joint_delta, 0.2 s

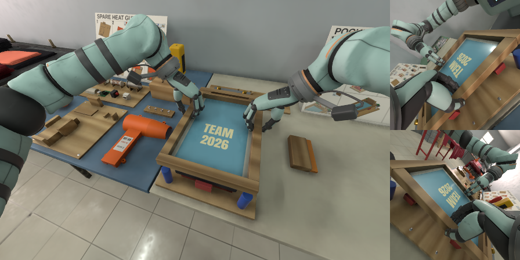R joints 95 75 -60 112 132 -74 5, 495 -130 976, 0 -1 -100, 27 96 -1, 15, tips 13 26 104, 19 53 105, 5 53 106. L joints 100 50 -61 81 150 -95 -23, 546 53 973, 0 0 -100, 27 96 0, 15, tips 13 -26 104, 20 -54 106, 6 -54 105. Torso joints 144. Base. Head 4 32. Camera 221 6 1252, 68 6 -73, 7 -100 -2

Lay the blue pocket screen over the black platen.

R497502501506492506500485t501515495i499494498m500491497 L498501500504496503499485t501485495i499508497m499507497 B500500500 E501500
